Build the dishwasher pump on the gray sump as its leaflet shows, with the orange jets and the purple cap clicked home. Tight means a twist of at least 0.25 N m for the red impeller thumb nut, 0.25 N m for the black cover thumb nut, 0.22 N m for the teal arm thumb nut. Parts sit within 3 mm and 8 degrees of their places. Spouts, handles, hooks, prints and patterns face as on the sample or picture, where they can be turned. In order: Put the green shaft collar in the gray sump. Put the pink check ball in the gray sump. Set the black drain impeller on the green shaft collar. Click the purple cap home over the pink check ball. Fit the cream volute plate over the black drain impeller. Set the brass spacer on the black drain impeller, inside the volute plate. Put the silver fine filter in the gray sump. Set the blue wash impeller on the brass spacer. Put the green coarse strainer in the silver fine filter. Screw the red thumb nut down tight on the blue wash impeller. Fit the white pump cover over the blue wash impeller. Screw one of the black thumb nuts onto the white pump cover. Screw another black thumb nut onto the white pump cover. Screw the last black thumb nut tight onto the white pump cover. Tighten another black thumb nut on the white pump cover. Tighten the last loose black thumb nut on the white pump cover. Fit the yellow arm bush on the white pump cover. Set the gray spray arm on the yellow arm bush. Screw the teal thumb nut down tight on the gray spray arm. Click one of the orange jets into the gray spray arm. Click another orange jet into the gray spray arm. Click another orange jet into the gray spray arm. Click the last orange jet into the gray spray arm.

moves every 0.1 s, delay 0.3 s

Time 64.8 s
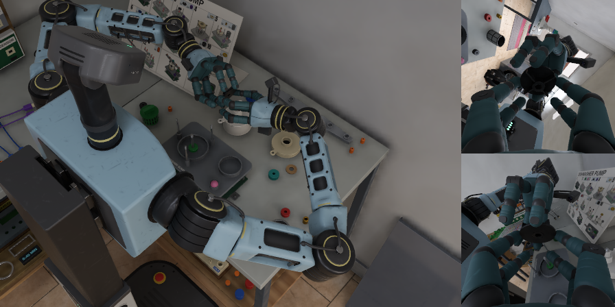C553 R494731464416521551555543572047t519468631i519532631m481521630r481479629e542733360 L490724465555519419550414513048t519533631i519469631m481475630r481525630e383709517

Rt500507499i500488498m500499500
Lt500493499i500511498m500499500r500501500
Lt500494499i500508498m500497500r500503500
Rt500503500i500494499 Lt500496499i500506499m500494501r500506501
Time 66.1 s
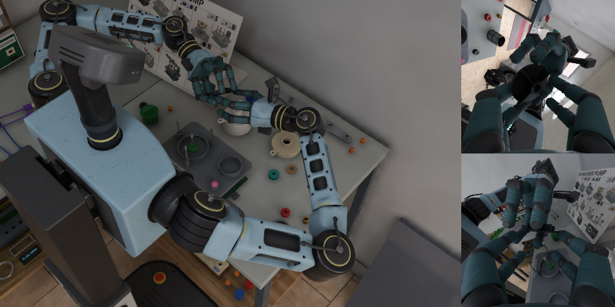C553 R494731464416521551555543572063t519460631i519539631m481533630r481467630e542733360 L490724465555519419550414513030t519525630i519479630m481481629r481520629e383709517

R503499497r500499500
Rm500501500 Li500498500
hold
hold
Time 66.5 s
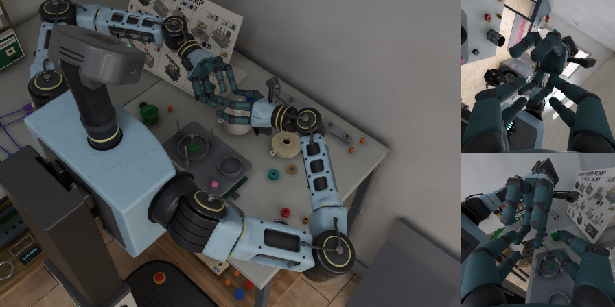C553 R495730463417521551555543572060t519462631i519538631m481538631r481463631e542733360 L490724465555519419550414513039t519528631i519473631m481473631r481528631e383709517

hold
hold
hold
hold
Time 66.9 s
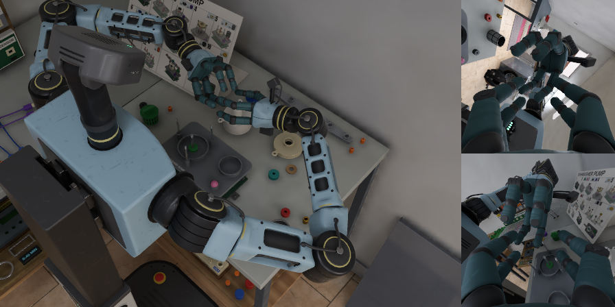C553 R495730463417521551555543572060t519462631i519538631m481538631r481463631e542733360 L490724465555519419550414513040t519528631i519472631m481472631r481529631e383709517

hold
R505498496t500499500i500501500r500499500 L495498505t500510500i500490500m500490500r500509500
R511496492 L491497511t500511500i500489500m500489500r500511500
R518495488 L486495518r500509500
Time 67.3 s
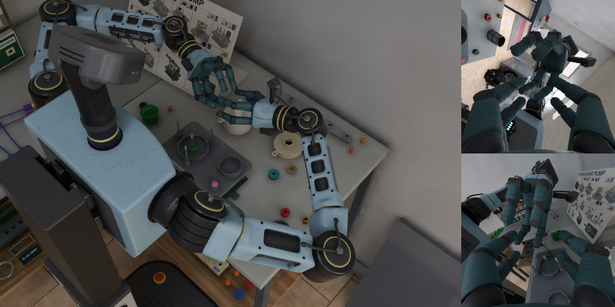C553 R495730463416521551555543572060t519462631i519538631m481538631r481463631e542733360 L490724465555519419550414513040t519528631i519472631m481472631r481529631e383709517

R521494486499500500500 L484494520
R517498492495501502500 L485494519
R511504500488503504500 L488495516
R506510510480506506500 L492497510
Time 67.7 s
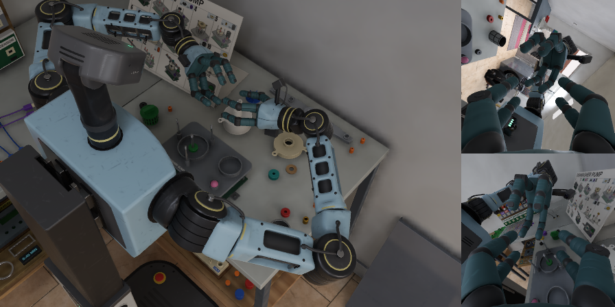C553 R500729460417521551555543572061t519461631i519539631m481538631r481462631e542731357 L487723469555519419549414513061t519539631i519462631m481462631r481538631e380709516

R504515517473509508500
R505518520468512510500
R505520522465513511500
R505520522464515511500
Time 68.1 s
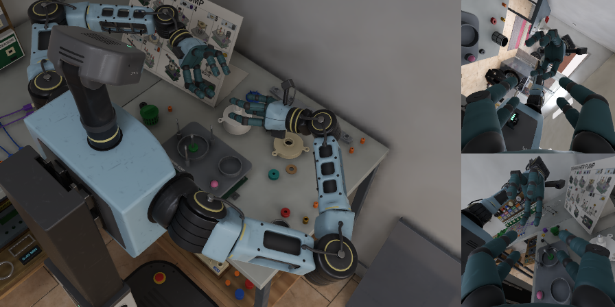C553 R503732462418525551555558560062t519461631i519539631m481538631r481462631e543730359 L484722474555519419549414513062t519539631i519461631m481461631r481539631e377709515

R506521522464516511500
R506521522464517511500
R506521521465518511500e503488522
R507521521465519511500
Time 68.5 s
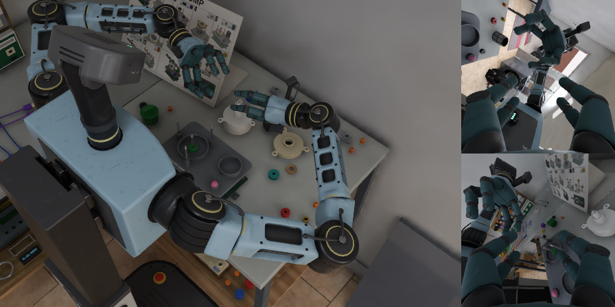C553 R505738469421535551552582524062t519461631i519539631m481538631r481462631e544728365 L484722474555519419550414513062t519539631i519461631m481461631r481539631e377709515

R507522521466520511500
R508522521466521511500
R508523520467522511500
R509523520467523511500
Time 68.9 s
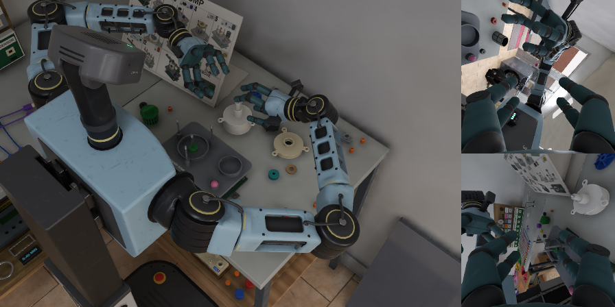C553 R508746476426544551541589481062t519461631i519539631m481538631r481462631e545725372 L484722474555519419550414513062t519539631i519461631m481461631r481539631e377708515

R509523520468524511500
R510523520469525511500
R509523520469526511500
R510524519470526510500
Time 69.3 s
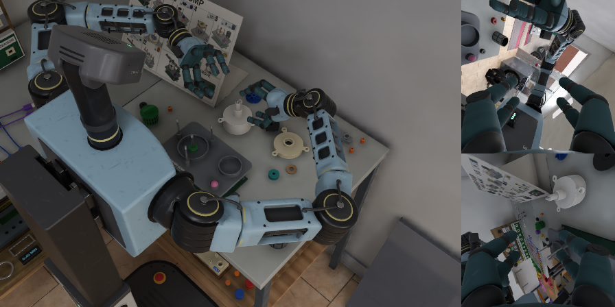C553 R511753483432554550520579442062t519461631i519539631m481538631r481462631e545722379 L484722474555519419550414513062t519539631i519461631m481461631r481539631e377708515

R510523519471527510500
R510524518472528510500
R511524518472529510500
R511525518473530510500
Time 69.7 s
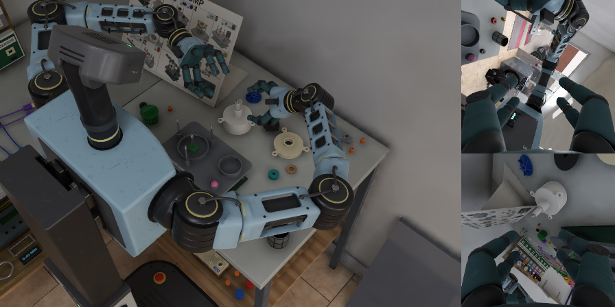C553 R514761490438562548492556418062t519461631i519539631m481538631r481462631e543720387 L483722474555519419550414513062t519539631i519461631m481461631r481539631e377708515

R512524518473530510500
R512524518474531509500
R512524518476531508500
R513525519479528505500
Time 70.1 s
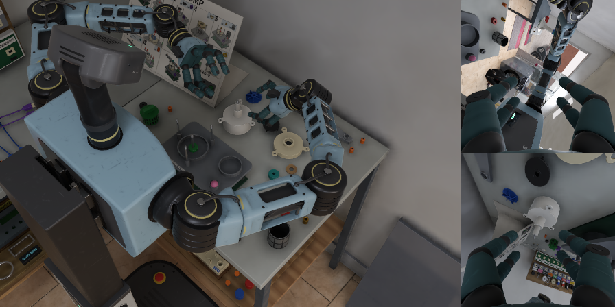C553 R518769496446570547459527413062t519461631i519539631m481538631r481462631e540719395 L483722474555519419550414513062t519539631i519461631m481461631r481539631e377708515

R513527519483523502500
R512525516488515499500
R509523512493509497500
R507524508
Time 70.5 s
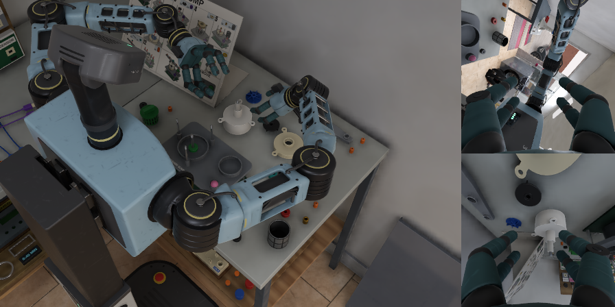C553 R522778502454577544433502426062t519461631i519539631m481538631r481462631e535718404 L483722474555519419550414513062t519539631i519461631m481461631r481539631e376708515

R504525504499502496500
R502524501
R501520499
R500512499500500499500
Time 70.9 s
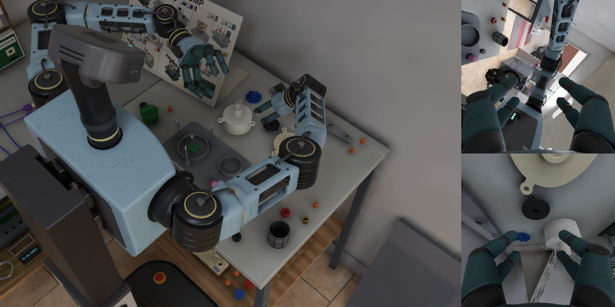C553 R525786506459581542427499431062t519461631i519539631m481538631r481462631e530721410 L483722474555519419549414513062t519539631i519461631m481461631r481539631e376708515

hold
hold
hold
hold
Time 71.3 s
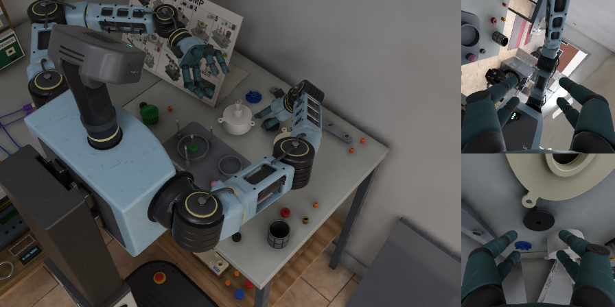C553 R525791506461582542427500431062t519461631i519539631m481538631r481462631e528724412 L483722474555519419549414513062t519539631i519461631m481461631r481539631e376708515

hold
hold
R500498498
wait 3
R498504498
R497509498
R497513498
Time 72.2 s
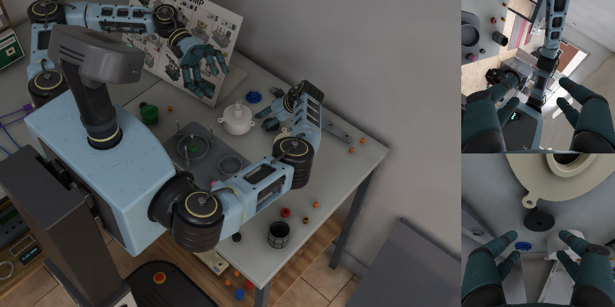C553 R525791506461582542427500431062t519461631i519539631m481538631r481462631e528724412 L483722474555519419549414513062t519539631i519461631m481461631r481539631e376708515

R498512499
R498511499
R499509498
R499506498
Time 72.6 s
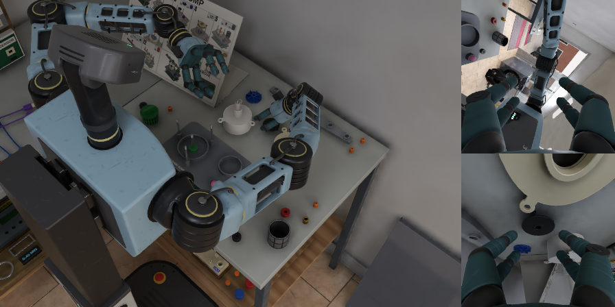C553 R525794506461582542427500431062t519461631i519539631m481538631r481462631e527725413 L483722474555519419549414513062t519539631i519461631m481461631r481539631e376708515

hold
hold
Rt500506500i500494500m500495500r500505500
Rt500510500i500490500
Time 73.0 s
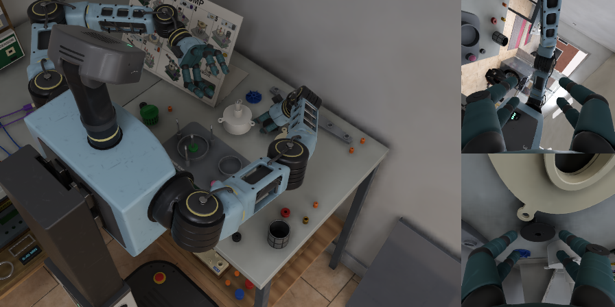C553 R525797506461582542427500431062t519461631i519539631m481538631r481462631e525727413 L483722474555519419549414513062t519539631i519461631m481461631r481539631e376708515

Rt500505500i500495500m500495500r500505500
Rt500505500i500495500m500495500r500505500
Rt500499500i500501500m500495500r500505501
Rt500501500i500498500m500498500r500501500
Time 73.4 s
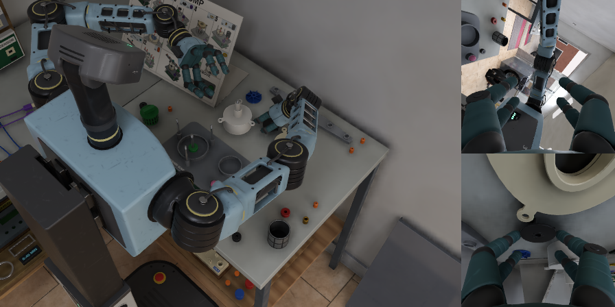C553 R525797506461582542427500431050t519468631i519534631m481534631r481466631e525727413 L483722474555519419549414513062t519539631i519461631m481461631r481539631e376708515

Rt500505499i500492499m500494499r500505499
Rt500508498i500488498m500491498r500508498
hold
Rt500508499i500487498m500493499r500507499
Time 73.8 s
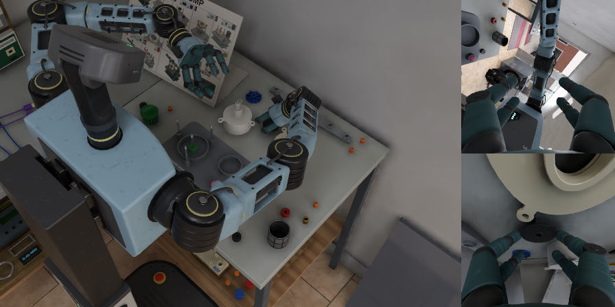C553 R525797506461582542427500431049t519468631i519533631m481530631r481470631e525727413 L483722474555519419549414513062t519539631i519461631m481461631r481539631e376708515

hold
Rm500498500
hold
hold
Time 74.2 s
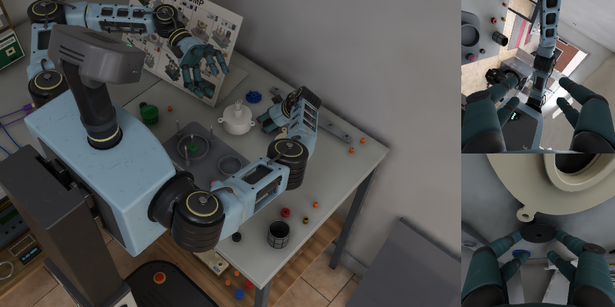C553 R525797506461582542427500431047t519469631i519533631m481521629r481478629e525727413 L483722474555519419549414513062t519539631i519461631m481461631r481539631e376708515

R500492498t500506499i500490498m500503500r500498500
R500484498i500491499r500497501
R501473497t500505500m500504501r500496501
R502465496t500506499i500489498m500500501r500499500
R503462495t500507499i500487498m500498500r500502500
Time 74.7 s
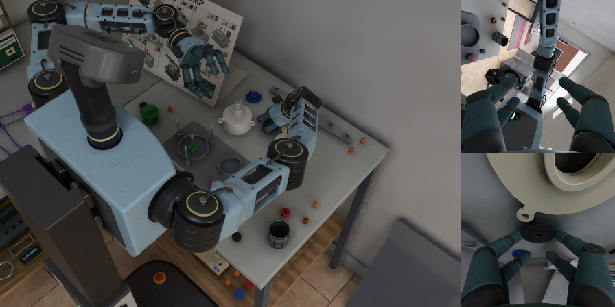C553 R525796506461582542427500431047t519469631i519533631m481522629r481478629e526726413 L483722474555519419549414513062t519539631i519461631m481461631r481539631e376708515

R502461493500500501500m500497499e514477491
R497466489501499503500t500508499
R491471485503497505500t500507499i500489498m500499500
R488476482508489503500i500490498m500501500r500499500
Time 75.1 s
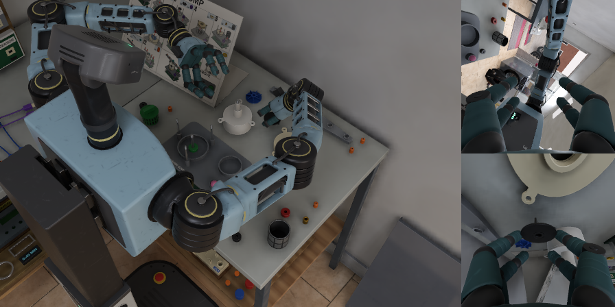C553 R525786506461582542427500432047t519469631i519533631m481523630r481477630e531720410 L483722474555519419549414513062t519539631i519461631m481461631r481539631e376708515

R487478481514480500500t500506499i500491498m500503500r500497500
R487479481519472496500t500505500i500492499m500504501
R487480481522469493500t500505499r500497500
R486480481524468492500t500507499i500488498m500499500r500501500
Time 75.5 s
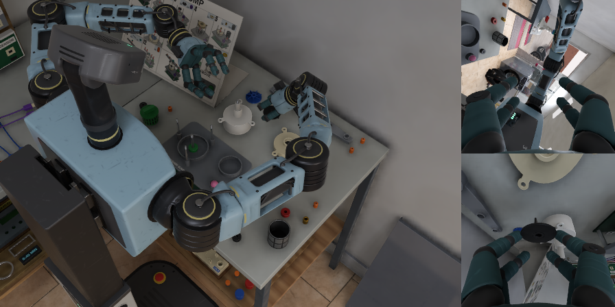C553 R523777502456579543431501428047t519469631i519533631m481522629r481478630e537716403 L483722474555519419549414513062t519539631i519461631m481461631r481539631e376709515

R487479480525468491500i500487498m500496499r500503499
R487479480526469491500t500508499
R487479480526470491500
R488479480527470491500t500507499i500488498m500499500r500501500
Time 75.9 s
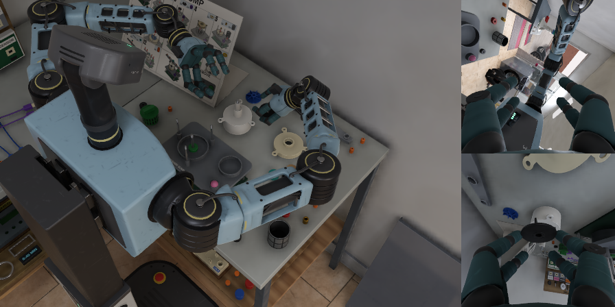C553 R519770496447572545459525412047t519469631i519533631m481524630r481476630e540718395 L483722474555519419549414513062t519539631i519461631m481461631r481539631e376709515

R488479480528471490500i500489499m500501501r500499501
R489479480529472490500t500506499i500490499m500502501r500498501
R489479480530473490500t500505499i500491499m500503501r500497501
R489479479531474491500m500503500
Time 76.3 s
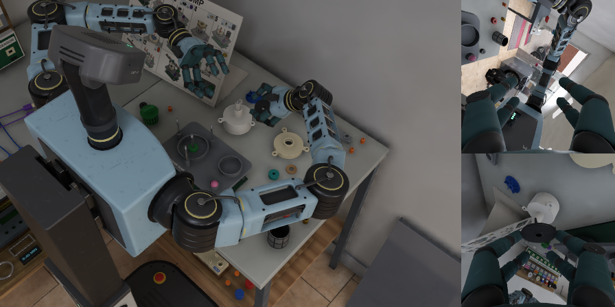C553 R515764490439565546492553415047t519469631i519533631m481521629r481479629e543720388 L483722474555519419549414513062t519539631i519461631m481461631r481539631e376709515

R489479479531474491500t500504499i500492499m500503500r500497500
R490479478532475491500t500505499i500491499m500501500r500499500
R490479479532476490500t500507499i500488498m500498499r500502499
R490480479533477490500i500487498m500496499r500504499e501507482
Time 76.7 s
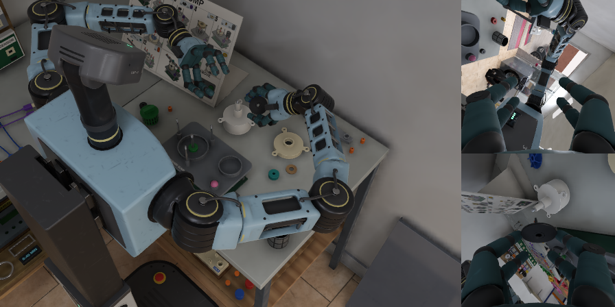C553 R511757484433557547522576439048t519469631i519533631m481524630r481476630e544723381 L483722474555519419549414513062t519539631i519461631m481461631r481539631e377709515

R490480478533478490500
R491480478534479490500
R491480478535479491500
R492480478536480491500
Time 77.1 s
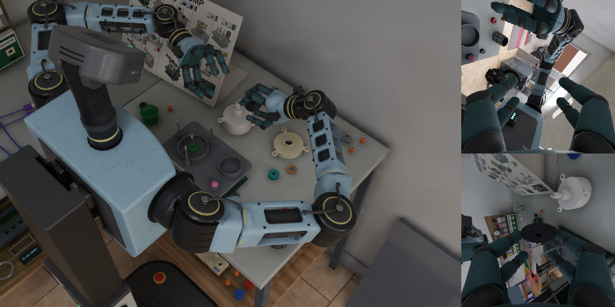C553 R508750478426548547543587477047t519469631i519533631m481522629r481477629e544725374 L483722474555519419550414513062t519539631i519461631m481461631r481539631e377709515

R492480478536481491500i500489498m500501500r500499500
R493480477536483490500t500506499
R493480477536484490500i500490498m500502500
R493481478535485491500
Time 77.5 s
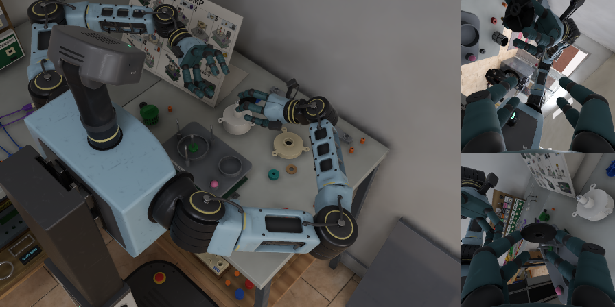C553 R505744471421539547553583521047t519469631i519533631m481521629r481479629e544729368 L483722474555519419550414513062t519539631i519461631m481461631r481539631e377709515

R494482479533487493500t500507499i500488498m500499500 L500500499
R495483480524490497500i500487498r500501500 L503501496
R495484483515494501500 L506503493
R492487491 L511504488
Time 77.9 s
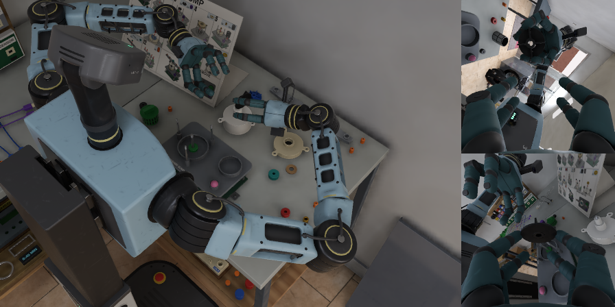C553 R503738464416530546554561558047t519469631i519533631m481523629r481478629e543732363 L483722474555519419550414513062t519539631i519461631m481461631r481539631e377709515

R490491499i500488498 L513505486
R491495503501499501500 L510504489
Ri500489498m500501500r500499500
Rt500506499 L501501497
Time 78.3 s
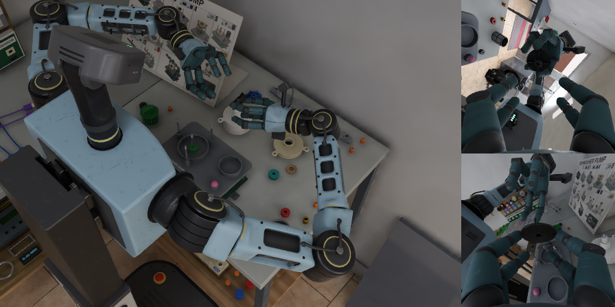C553 R501733460414523545550549571047t519469631i519533631m481521629r481478629e542733360 L486723471555519419550414513062t519539631i519461631m481461631r481539631e380709516

Ri500490498m500502500
R499499499i500489498
Rt500507499i500488498m500499500r500501500
Ri500487498
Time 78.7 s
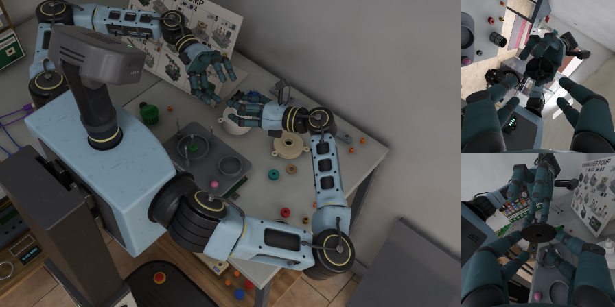C553 R499732461413522544549549572047t519469631i519533631m481522629r481478629e542733361 L488724470555519419550414513062t519539631i519461631m481461631r481539631e381709516

Rm500498500
R499500500
R499500500i500488498
hold
Rt500506499i500489498m500502500r500499500
Ri500490498r500498500
Rm500503501r500498501
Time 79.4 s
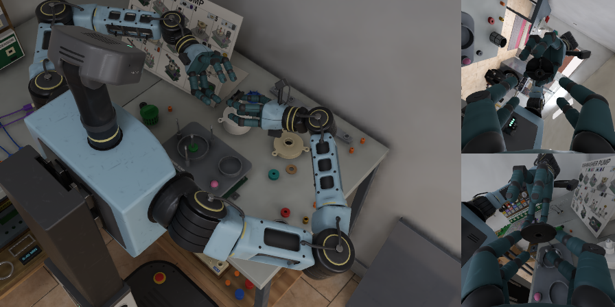C553 R499732461413522544549549572047t519469631i519533631m481522629r481478629e542733361 L488724469555519419550414513062t519539631i519461631m481461631r481539631e381709516

Ri500489498m500501500r500499500
Rt500507499i500487498m500498500r500502500 L503500496t500499500i500501500m500501500r500499500
L509502490
L513503486
R500500499 L514504485
Ri500489498m500501500r500499500 L513504486
Rt500506499i500490498m500502500r500498500 L510504488
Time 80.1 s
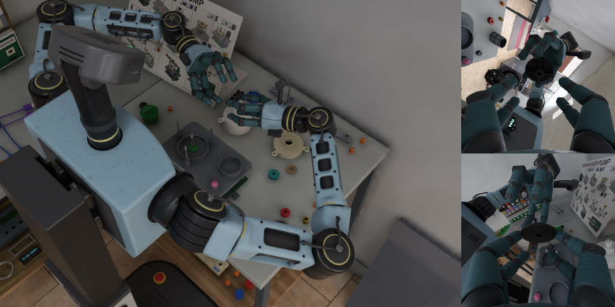C553 R499732461413522544549549572047t519469631i519533631m481521629r481479629e542733361 L489724468555519419550414513061t519538631i519461631m481462631r481538631e383710517

Rt500505500i500491499m500503501r500497501 L507503491
Rr500497501
Rt500507499i500489498m500500501r500500501 L502500497
Rm500499499r500501499
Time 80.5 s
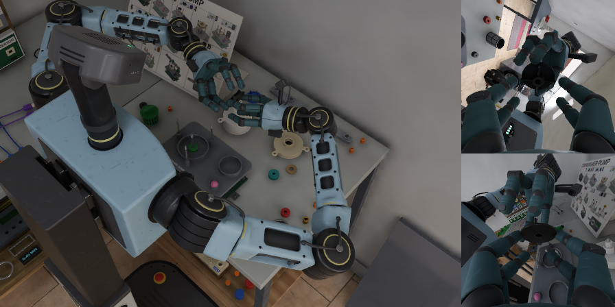C553 R499732461413522544549549572047t519469631i519533631m481522630r481478629e542733361 L494725464555519419550414513060t519538631i519462631m481462631r481538631e388710517

Rm500499499r500501499
Rt500506499i500490499m500501500
Rt500505499i500491498r500498500 Lt500499500i500501500m500501500r500499500
Ri500490498r500499500 Lt500495500i500507500m500506500r500494500
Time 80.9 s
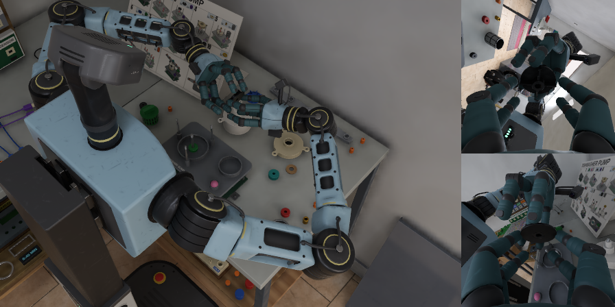C553 R499732461413522544549549572047t519469631i519533631m481523630r481477630e542733361 L495726463555519419550414513060t519538631i519462631m481462631r481538631e388711517

Rt500506499m500499500 L499500499i500505500m500504500r500496500
Rt500507499i500488498m500498499r500502500 Lt500495500i500505500m500505500r500495500
Rt500508499m500497499 Lt500495500i500505500m500505500r500495500
Rr500502500 Lt500499500i500505500m500505500r500495500
Lt500498500i500503500
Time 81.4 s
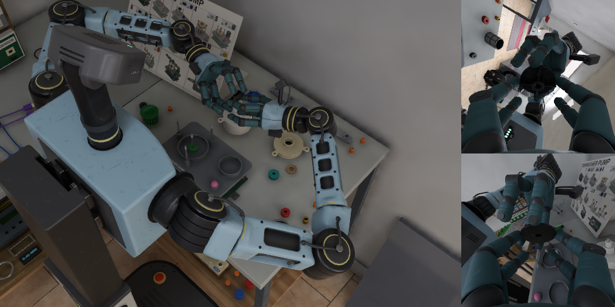C553 R499732461413522544549549572047t519469631i519532631m481523630r481477629e542733361 L495726463555519419550414513051t519534631i519466631m481466631r481534631e388711517

Lt500495499i500508498m500507498r500493498
Rt500506499i500490499m500502501r500499501 Lt500493499i500510498m500508498r500492498
Ri500491499m500503501r500498501 Lt500491499i500512498m500509498r500491498
Rt500505499m500503501r500497501
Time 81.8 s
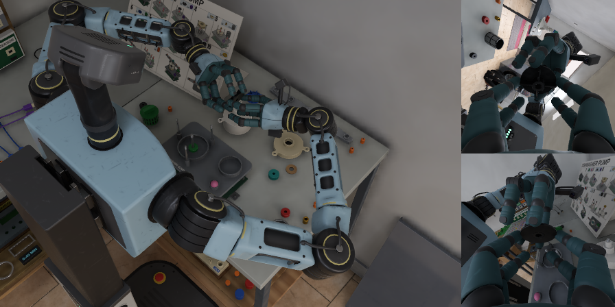C553 R499732461413522544549549572047t519469631i519532631m481521629r481479629e542733361 L495726463555519419550414513049t519533631i519468631m481471631r481529631e388711517

Ri500492499m500503500r500497500
hold
Rt500506499i500490499m500500499r500500499
Rt500507499i500488498m500497499r500503499 Lm500499500r500501500
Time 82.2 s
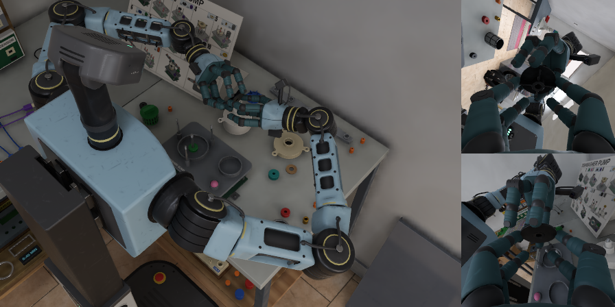C553 R499732461413522544549549572048t519469631i519533631m481524630r481475630e542733361 L495726463555519419550414513048t519532631i519468631m481480629r481520629e388711517

Rt500504499i500494499m500498500r500502500 Lt500493499i500510499
Rt500499500i500501500m500501501r500499501 Lm500498501r500502501
Rt500498500i500502500m500504501r500496501
Rt500496500i500504500m500506500r500494500 Li500511498m500499500r500501500
Rt500492500i500508500m500513500r500487500 Lm500501500r500499500
Rt500494500i500507500m500512501
Rt500497500i500502500r500491501
hold
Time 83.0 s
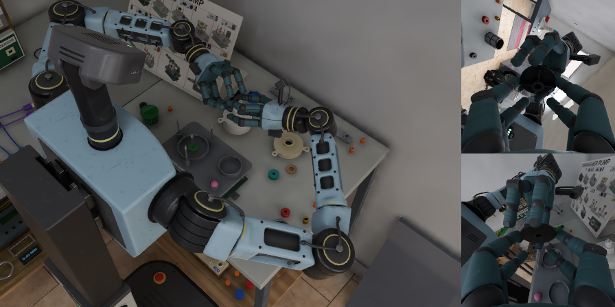C553 R499732461413522544549549572054t518466631i519536631m481527630r481473630e542733361 L495726463555519419550414513048t519531631i519467631m481478630r481522630e388711517

R503498497m500502500 Lt500494499i500510498m500499500r500501500
R511496493e502494496 Lm500498500r500502500
R521494489m500501500r500499500 Li500509499
R528492485
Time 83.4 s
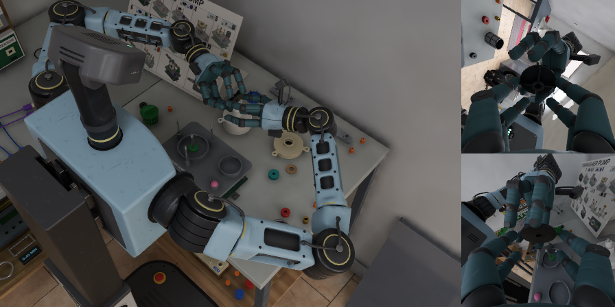C553 R499732461413522544549549572062t518461631i519540631m481537631r481462631e542733361 L495726463555519419550414513048t519532631i519468631m481479630r481521630e388711517

R528495486498502499500 Lt500493499i500512498m500501500r500499500
R520500491495504497500 Li500513498m500502500r500498500
R513508498489508494500 Lt500493499r500497499
R509516502484513490500
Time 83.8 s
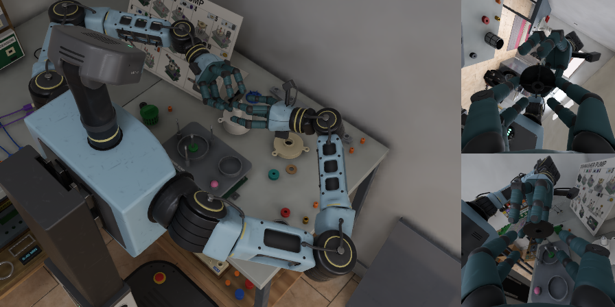C553 R506731458413522545549549572062t518461631i519539631m481538631r481462631e543730358 L495726463555519419550414513048t519531631i519467631m481477630r481523630e388711517

R510521501479517488500 L498504497503500502500i500511498r500500499e502492501
R513524498476519486500 L497511493508500505500t500494499m500499500r500502500
R516524494475520485500e503479488 L496519489516502506500i500510498m500498500
R519523489474520484500e503476491 L495525487524504504500r500502501
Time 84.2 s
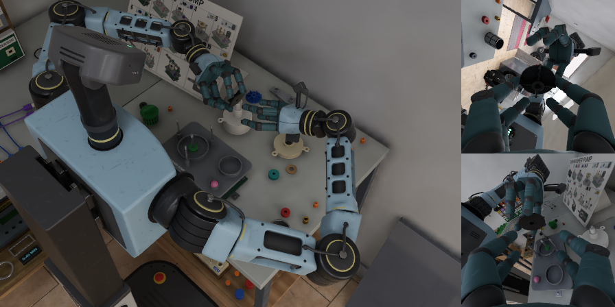C553 R511734457419533549559554560062t518461631i519539631m481538631r481461631e543727355 L495726463555519419550414513048t519531631i519468631m481479630r481520629e388710517

R521522484474521484500e502477491 L493528488531508500500t500493499i500511498m500500499r500500501
R522520479474521484500 L491528490535512496500i500513498m500502499r500498500
R522517475474521484500 L489527493536516493500
R523514470474521484500 L488525495536519492500
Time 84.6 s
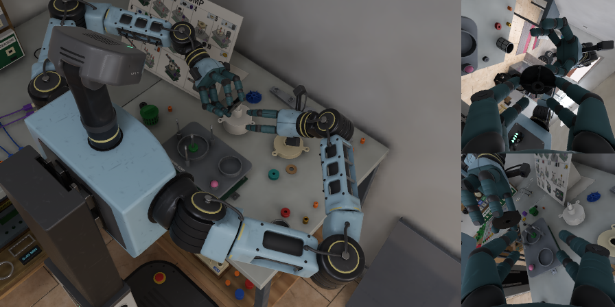C553 R517742456438559552577555530062t518461631i519539631m481538631r481461631e544720351 L494732460552536422554416497048t519531631i519467631m481477630r481522629e391703517

R523511466474521484500 L487524497536521493500i500512498
R523508462474521484500 L485522499535523494500
R522504458473521485500 L484520501534524496500
R520501454473521485500 L483518503533526497500
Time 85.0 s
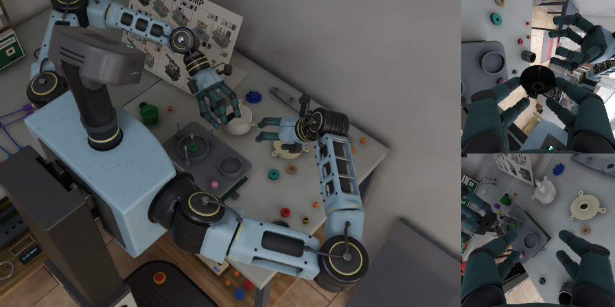C553 R525748447461581543589545496062t518461631i519539631m481538631r481461631e544715348 L490742458543561433543421456047t519531631i519468631m481479629r481520629e395696517

R518497452474520485500 L482516505532527498500i500511498m500499501r500501500
R516494452475519486500 L480514507531529500500
R512492457478516488500 L479511508529530502500
R509492466483512491500 L478509509528531504500t500494499r500501500e518480491
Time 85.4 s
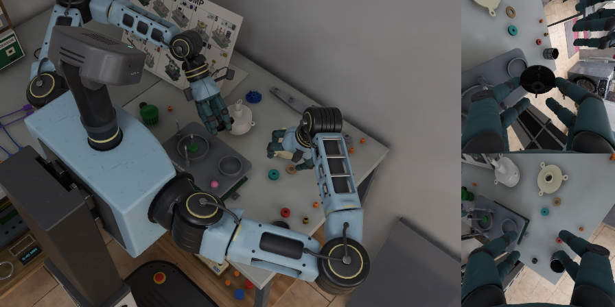C553 R532750434483596524590525465062t518461631i519539631m481538631r481461631e544711345 L485749459531581450523442422048t519531631i519468631m481479629r481520629e399690515

R505494477488508494500 L478506510527532505500e518479490
R502496487 L478504511526533507500e518480490
L478501512524533509500e518482489
R498499498 L477498512522534511500e518483488
